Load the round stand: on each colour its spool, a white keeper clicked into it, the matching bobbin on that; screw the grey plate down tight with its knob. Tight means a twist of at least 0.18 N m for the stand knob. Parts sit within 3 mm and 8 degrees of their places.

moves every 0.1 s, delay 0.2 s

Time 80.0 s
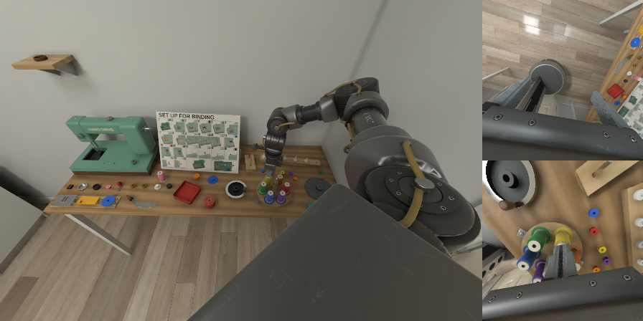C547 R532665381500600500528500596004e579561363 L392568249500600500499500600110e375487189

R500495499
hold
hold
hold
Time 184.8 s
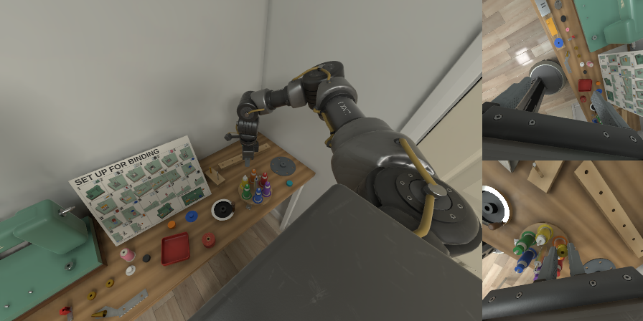C547 R505653386499600501502499600019e555553368 L392567249500600500499500600110e375487188

R497510484500504500500
R499505494
hold
hold
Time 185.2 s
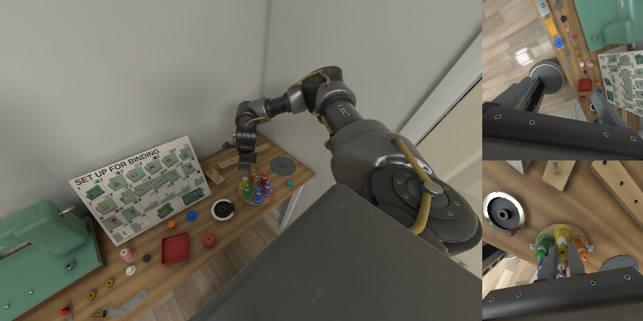C547 R503657376500600500511500599019e555556368 L392567249500600500499500600110e375487188

hold
R500502500
R500504501
R500505501
R500505500
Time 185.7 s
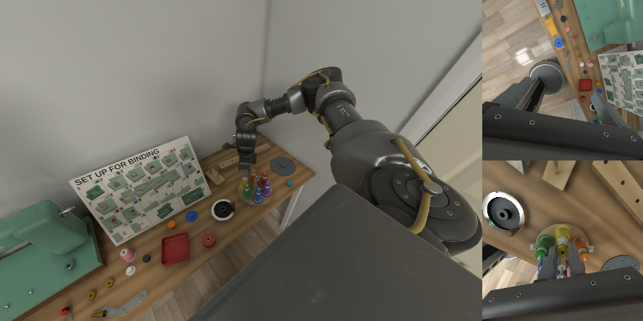C547 R503658376500600500511500599019e555557368 L392567249500600500499500600110e375487188

R500505500
R500506500
R500506500
R500506499
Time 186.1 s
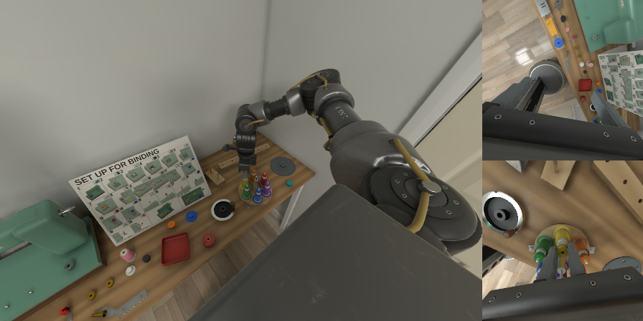C547 R503660376500600500511500599019e555558368 L392567249500600500499500600110e375487188

R500506500
R500506500
R500505500
R500505500
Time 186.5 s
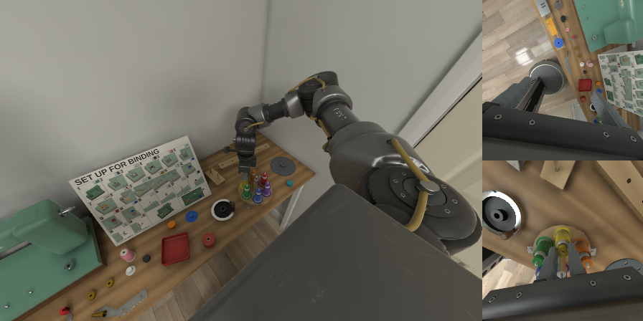C547 R503662376500600500511500599019e554560368 L392567249500600500499500600110e375487188

hold
hold
hold
R501500500500500499510
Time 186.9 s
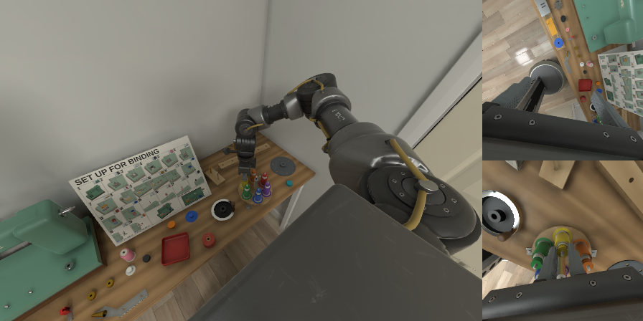C547 R503664376500600500511500599019e554561368 L392567249500600500499500600110e375487188

hold
hold
hold
R500497499
R500490499
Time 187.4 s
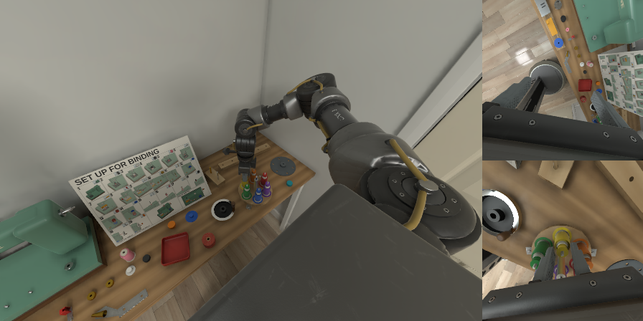C547 R503664376500600500511500599029e553561368 L392567249500600500499500600110e375487188

R501480501500500501519
R504471503
R512468508500499500500
R521472514500497500500e520479499
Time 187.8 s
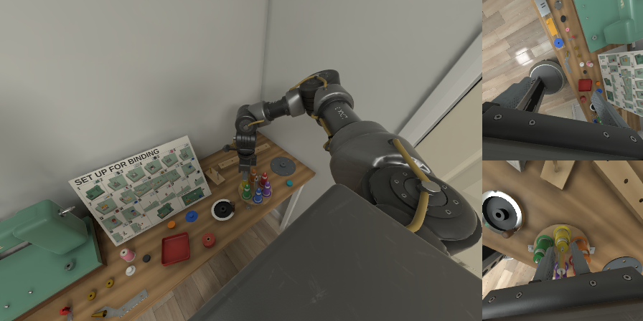C547 R504659376500600500511500599030e555559368 L392567249500600500499500600110e375487188

R531482521499495500500
R540496528499494500500
R546508531500494499500
R546515531500494500500
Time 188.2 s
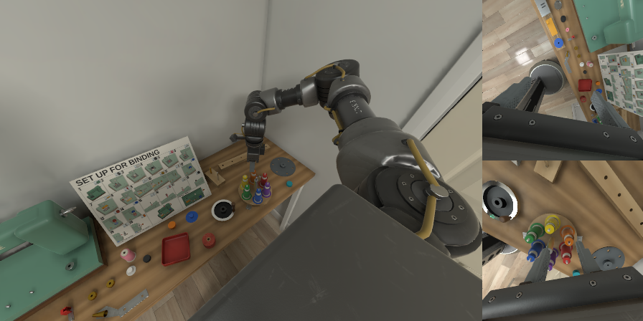C547 R513650383499600500506500600048e563552367 L392568249500600500499500600110e375487189

R545520530500494500500
R545524530500494500500
R543527529501493500500
R542530528501494500500
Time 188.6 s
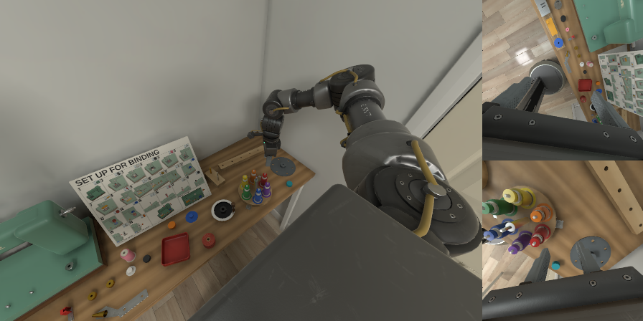C547 R532656395500600499498501600048e573554364 L392568249500600500499500600110e375487189

R539530527501494500500
R537531525501495500500
R531529521501496500500
R521525514500497500500
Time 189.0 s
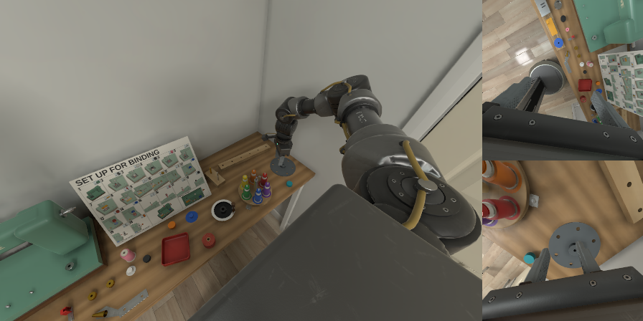C547 R549668406500600500489500599048e574561364 L392568249500600500499500600110e375487189

R510516508
R503507503501499499500
hold
hold
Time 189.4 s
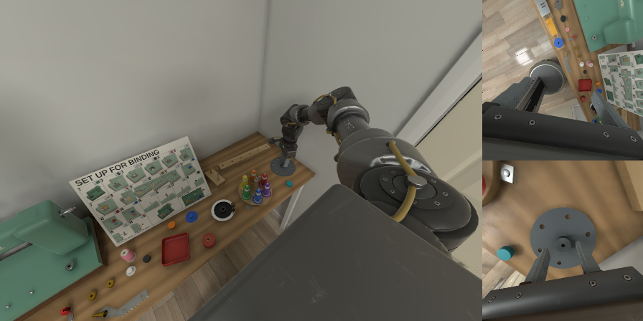C547 R556677412500600499486501599048e569569364 L392568249500600500499500600110e375487188

hold
R500508500
R500515500
R499517500
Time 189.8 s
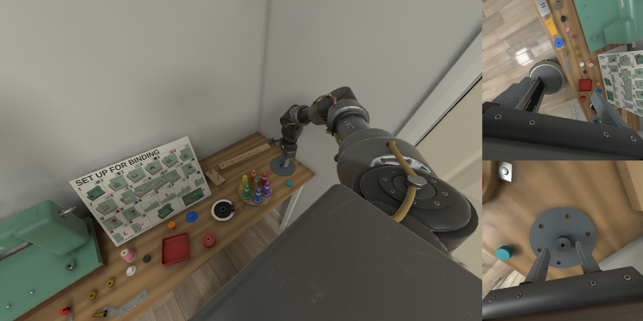C547 R556677412500600500485500599048e569569364 L392568249500600500499500600110e375487189

R499514500
R500508500
R500503500
hold
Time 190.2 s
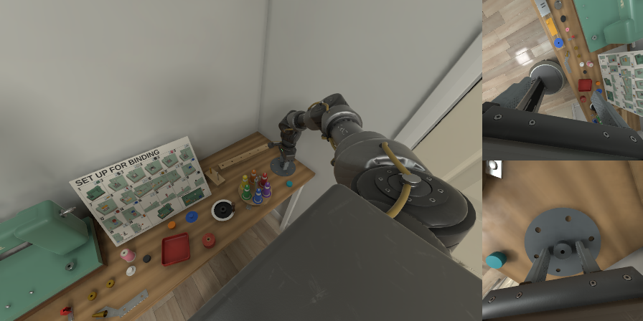C547 R556684412500600500485500599048e566574363 L392568249500600500499500600110e375487188

R500500499500500500473
hold
hold
hold
hold
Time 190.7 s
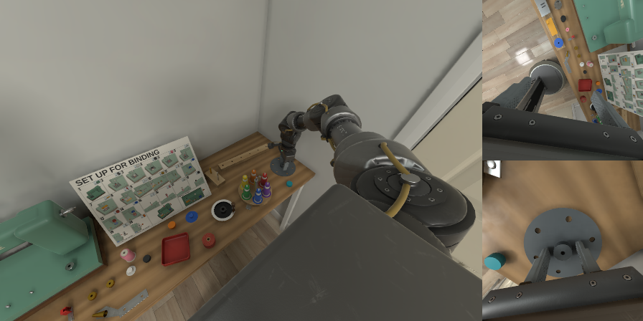C547 R556684412500600500485500599042e566574363 L392568249500600500499500600110e375487189

hold
R500499500
R500496500
R500490500
R500480499
R498470498
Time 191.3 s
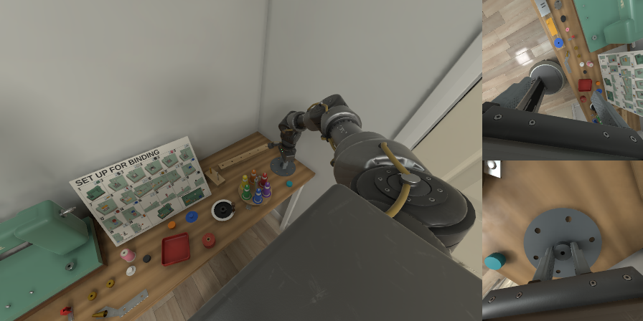C547 R556684412500600500485500599030e566574363 L392568249500600500499500600110e375487189

R494459494500501500500
R489453489
R482452482499502500500
R476456476499502500500e518472495
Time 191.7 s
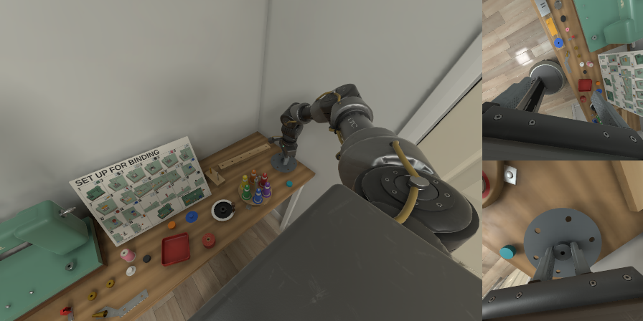C547 R555673411500600501486499599030e572565363 L392568249500600500499500600110e375487188

R470463470499503500500e512476496
R468471466499503500500
R465479463499503500500
R463486462499503500500
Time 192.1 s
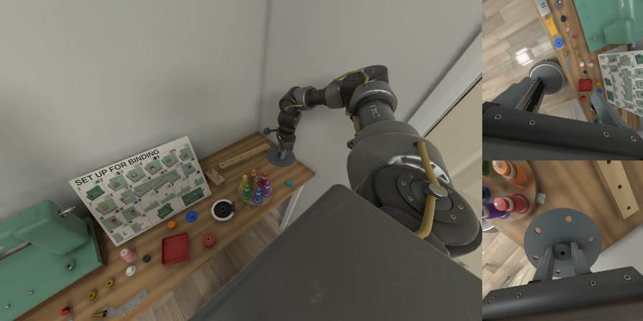C547 R546654402500600501489499599030e580553362 L392568249500600500499500600110e375487189

R461491461500503500500
R460495460500504500500
R462501461499504500500e477500507
R465506464499503500500e473501508
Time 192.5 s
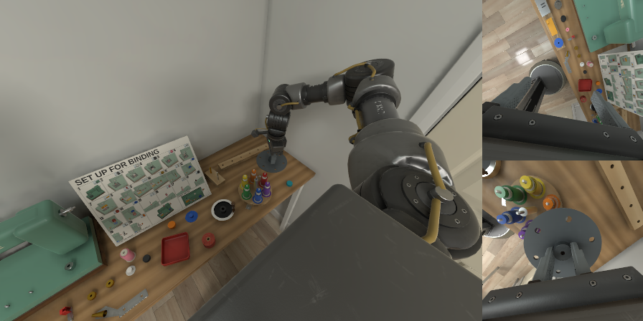C547 R531647387500600500493500600030e579550362 L392568249500600500499500600110e375487188

R474509473
R483510483500501501500
R493508492
hold
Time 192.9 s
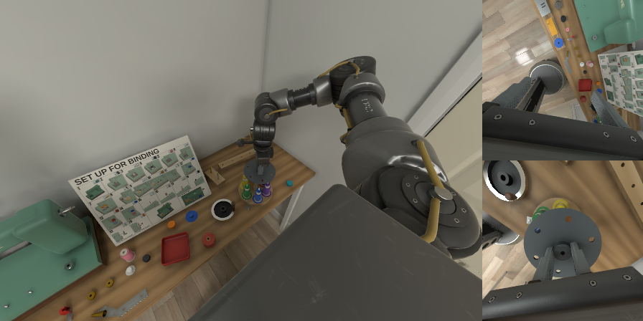C547 R518649373501600500497500600030e570550365 L392567249500600500499500600110e376487188

hold
hold
hold
R499501500
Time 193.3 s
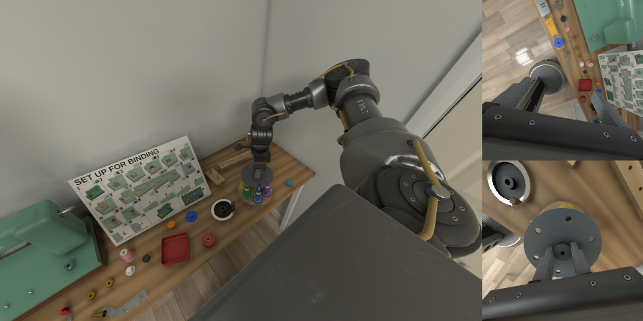C547 R516651371500600500498500600030e568551366 L392567249500600500499500600110e375487188

R499503500
R500504500
R500505500
R500505500
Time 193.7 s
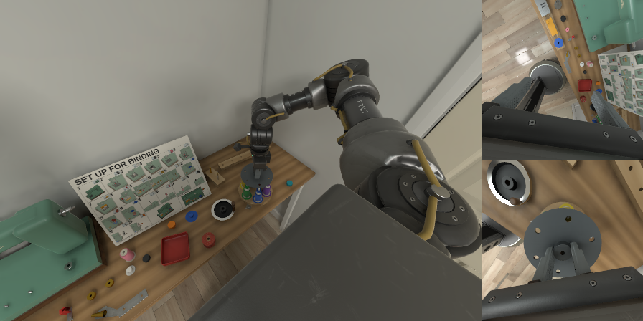C547 R516651371500600500498500600030e568551366 L392567249500600500499500600110e375487188

R500505500
R500505500
R500506500
R500506500
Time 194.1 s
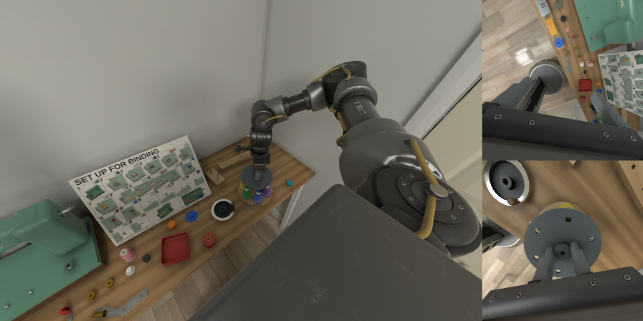C547 R516653371500600500498500600030e568553366 L392567249500600500499500600110e375487188

R500506500
R500505500
R500505500
R500505500
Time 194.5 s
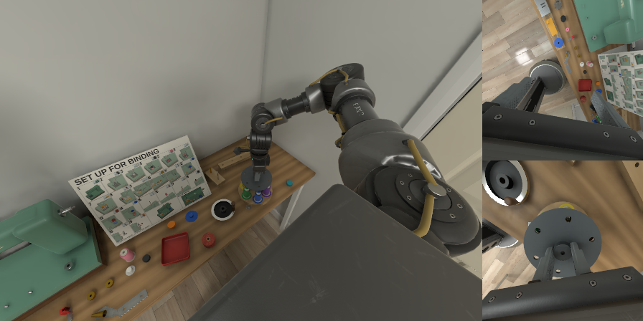C547 R515656371500600500498500600030e567554366 L392567249500600500499500600110e375487188

R500506499
R500505499
hold
hold
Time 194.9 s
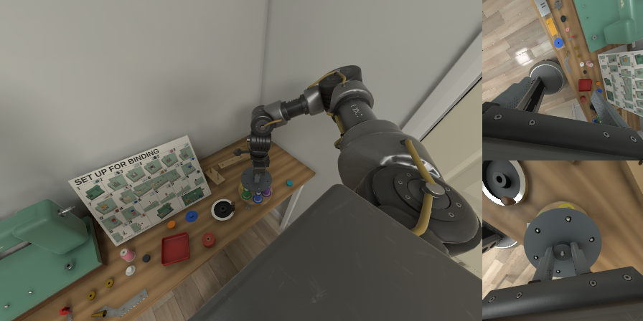C547 R516658371500600500498500600030e566556366 L392567249500600500499500600110e375487188

R500500500500500500510
hold
hold
hold
R500499500
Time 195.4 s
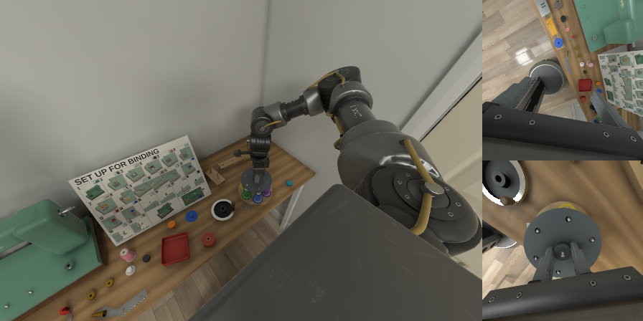C547 R516659371500600500498500600032e566556366 L392567249500600500499500600110e375487188

R500493500
R501486500500500500505
R507481501500499500500
R516481503
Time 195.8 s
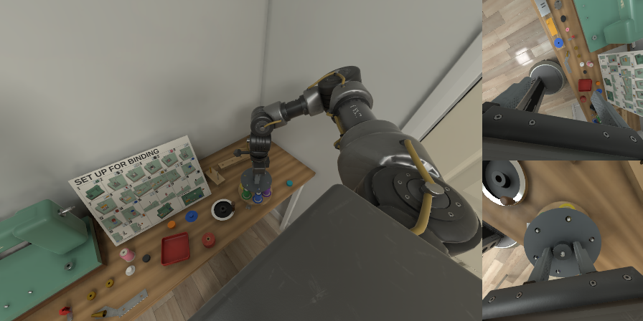C547 R516658371500600500498500600040e566555366 L392567249500600500499500600110e375487188

R529487507500498500500
R540494509500497500500
R546503510500496500500
R548509510500496500500e535502486
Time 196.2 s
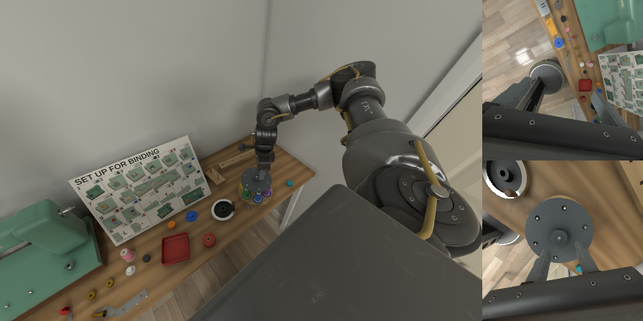C547 R522651372500600500496500600045e574552364 L392567249500600500499500600110e376487188

R548516510500496500500e531504486
R545520510500497500500
R542526509500497499500
R537530509500497500500
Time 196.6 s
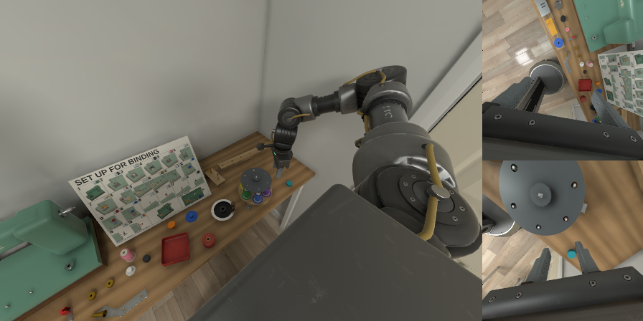C547 R540655376500600500490500600045e589553358 L392568249500600500499500600110e375487188

R530535507500497500500e508516494
R522536505
R512530503
R504522501
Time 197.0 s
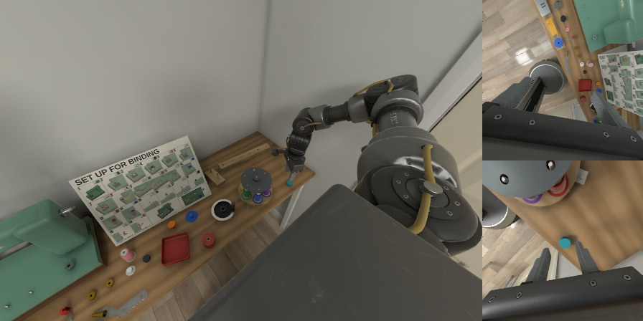C547 R556667380500600499486501599045e595558354 L392568249500600500499500600110e375487188

R501512500
hold
hold
hold
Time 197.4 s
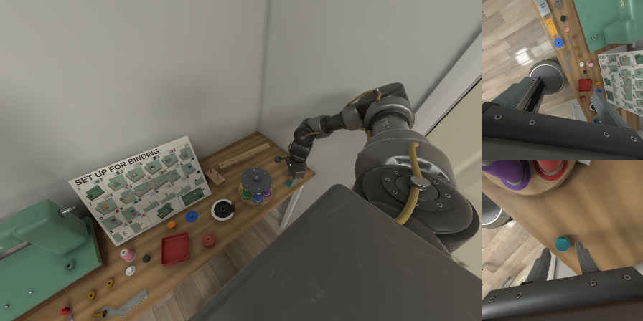C547 R559677380500600500486500599045e593562355 L392568249500600500499500600110e375487188

hold
R499508500
R499516500
R500519500
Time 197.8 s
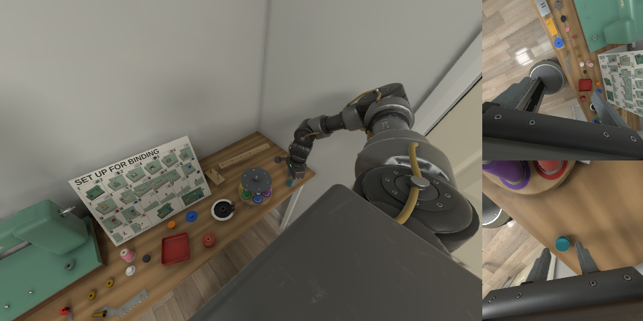C547 R559677380500600500486500599045e593562355 L392567249500600500499500600110e375487188

R500516500
R500509499
R500503499
hold
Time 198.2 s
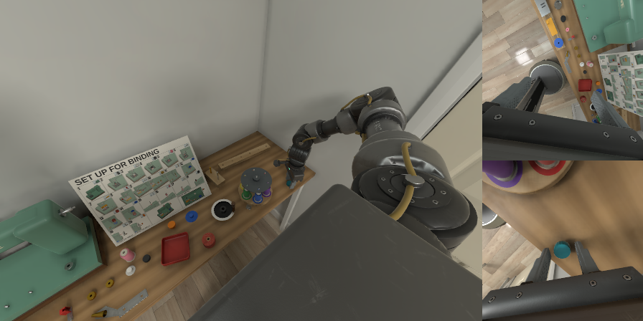C547 R559683380500600500486500599045e590566356 L392568249500600500499500600110e375487188

R501500500500500500473
R500500500
hold
hold
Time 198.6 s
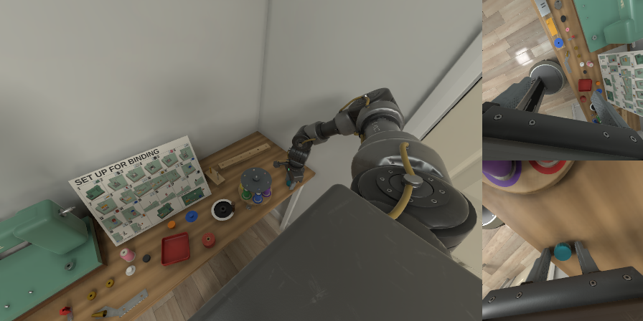C547 R559684380500600500486500599039e590566356 L392568249500600500499500600110e375487188

R500499500
R500496500
R500491500
R499481500500499500500
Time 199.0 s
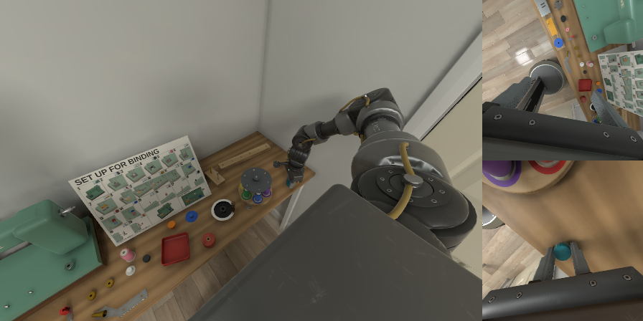C547 R559684380500600500486500599029e590566356 L392568249500600500499500600110e375487188

R496471499
R490461498500497500500
R483454496500494500500
R475453494500491500500
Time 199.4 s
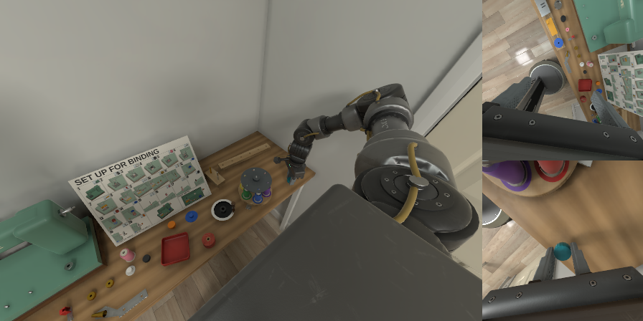C547 R558675380500600500485500599029e593563355 L392568249500600500499500600110e375487188

R467457492500489500500e491483507
R460463491500486499500
R455469491499485499500
R452476490499484500500
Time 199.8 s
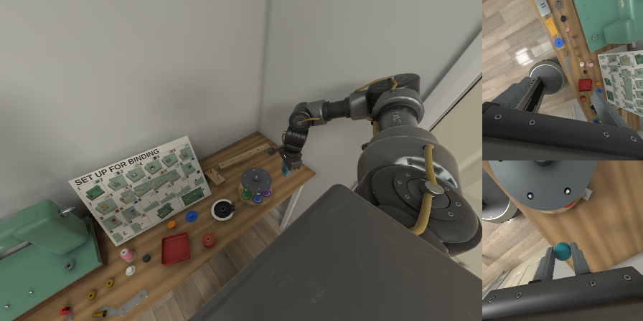C547 R547657378499600501472499596029e595556355 L392568249500600500499500600110e375487189

R450482489500483500500
R450490488500482500500
R455498489500484500500
R467507492499489500500
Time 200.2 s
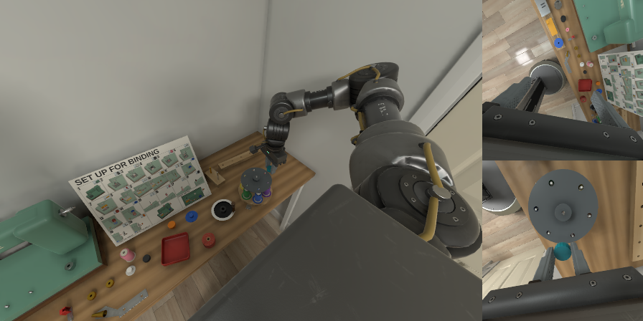C547 R528648373500600501450500587029e582551361 L392568249500600500499500600110e375487188

R482513496499494500500
R493510498
hold
hold
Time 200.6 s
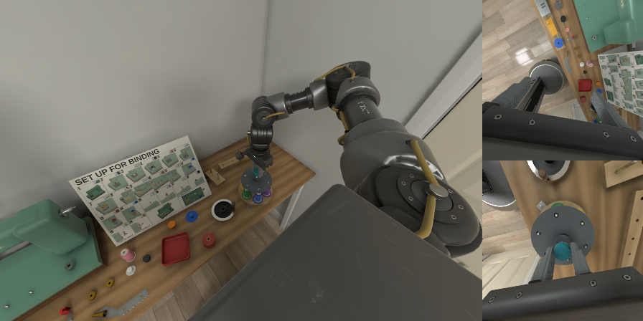C547 R516651371501600499438501579029e570552365 L392568249500600500499500600110e376487188

R500500500
hold
R500502500
R500504500
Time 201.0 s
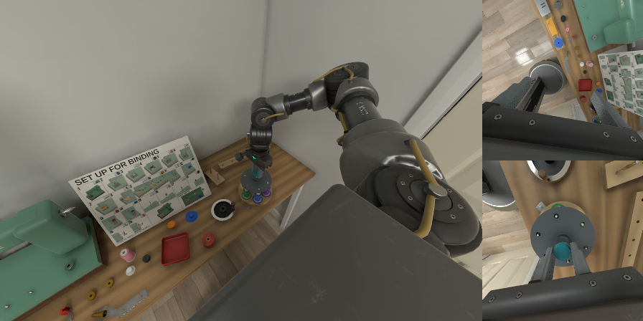C547 R516651371500600500438500579029e568553366 L392568249500600500499500600110e375487189

R500505500
R500505500
R500505500501499500500
R500504500
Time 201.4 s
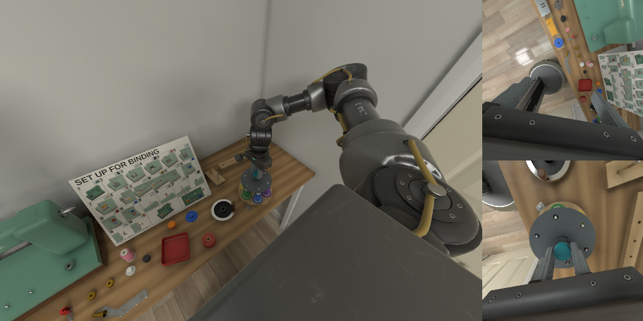C547 R515653371500600499438501579029e568554366 L392568249500600500499500600110e375487188

R500504499
R500504500
R500503500
hold
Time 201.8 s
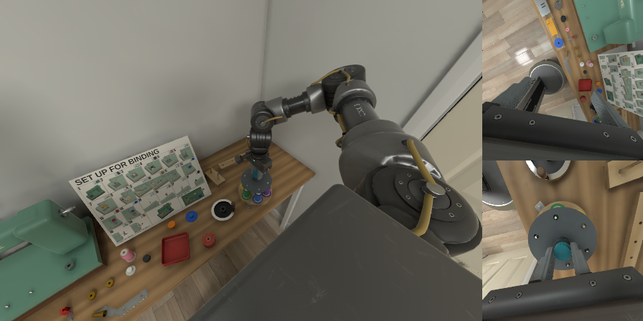C547 R516654371500600500438500578029e568555366 L392568249500600500499500600110e375487189

hold
R500501500500523500500e500500500
R500500500500545500500
R500500500500557500500
R500501500500557500500
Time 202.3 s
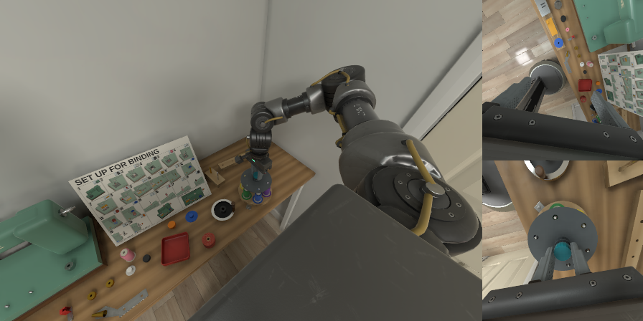C547 R516655371500600500446500584029e568555366 L392568249500600500499500600110e375487189

R500501500500557500500e500502500
R500501500500558500500
R500501500500558500500
R500500500500557500500
